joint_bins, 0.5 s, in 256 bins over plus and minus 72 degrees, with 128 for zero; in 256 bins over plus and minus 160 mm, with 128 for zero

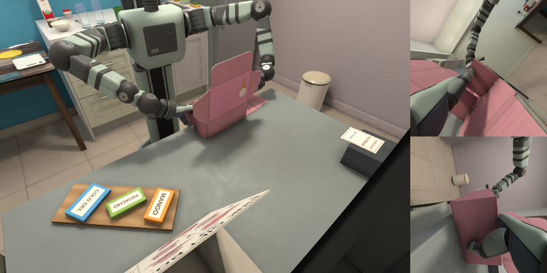R joints 102 38 56 94 3 -26 -133, 533 -41 850, 43 38 -82, -32 91 25, 7, tips 13 27 105, 17 46 104, 3 47 104, -11 47 102. L joints 114 48 10 97 -44 -35 -94, 461 182 825, 14 -52 -84, -17 82 -54, 24, tips 46 -88 62, 21 -121 81, 4 -129 85, -16 -121 82. Torso joints 642. Base. Camera 1153 -326 1379, -68 35 -65, 47 88 -3

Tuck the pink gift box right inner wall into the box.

128 128 128 128 128 128 128 0 128 128 128 128 128 128 128 128 128 128 128 128 128 128 128 128 128 128 128 38 129 128 128 129 127 127 128 128 128 128 125 126 128 128 128 128
